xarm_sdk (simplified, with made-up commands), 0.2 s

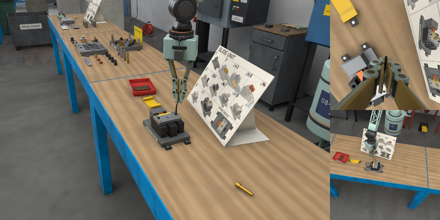R 827 -203 123, -1 0 -100, -79 61 1, 3. Camera 1316 643 580, -40 -79 -47, -90 44 1
arm.set_servo_cartesian([827.5, -203.0, 122.6, 179.6, -0.4, -127.6])
arm.set_gripper_position(16)

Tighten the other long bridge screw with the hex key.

arm.set_servo_cartesian([829.0, -202.4, 135.6, 179.7, 0.1, -123.2])
arm.set_gripper_position(0)
